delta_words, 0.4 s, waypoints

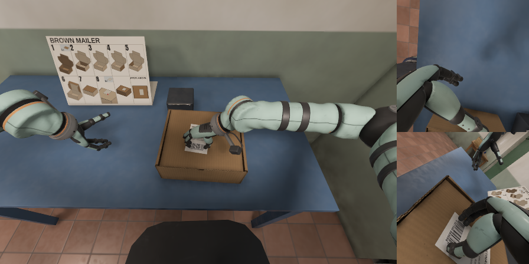R -1 469 284, -9 100 2, -98 -10 18, 42, tips 10 13 104, 18 67 105, 3 67 105. L -283 405 304, 48 50 72, 28 -87 41, 81, tips 12 10 103, 18 -89 104, 3 -90 105. Base. Head -2 49. Camera 593, 0 81 59, 100 0 0

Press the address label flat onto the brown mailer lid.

R right 21 up 35 away 2 tipaway 1 cw 4 tipleft 3 open 1t503500501i500500500m500500500 L away 1t500500500i500500500m500500500 B500500500 E500499
